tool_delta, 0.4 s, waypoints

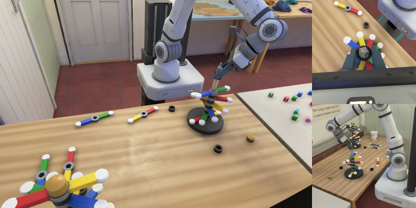R 262 379 670, -51 84 21, 38 0 93, 30. Base. Camera 1522, 3 63 78, 100 -5 0

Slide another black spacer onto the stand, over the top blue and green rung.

R471500545500500500495
